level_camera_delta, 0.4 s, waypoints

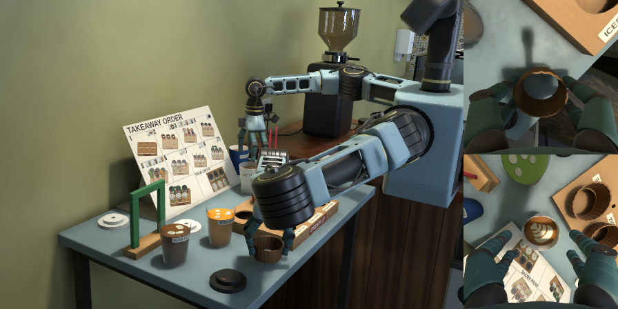R 84 468 1525, 0 100 0, 38 0 -93, 86, tips 19 -51 131, 19 51 131, -19 51 131, -19 -51 131. L 110 570 1068, 0 100 0, 100 0 3, 62, tips 19 39 131, 19 -39 131, -19 -40 131, -19 40 131. Base. Camera 612, 1 30 95, 100 -4 0

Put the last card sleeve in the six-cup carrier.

R500500500500500500501t500500500i500501500m500501500r500499500 L525465546500500500485t500498500i500503500m500505500r500495500 B500500500
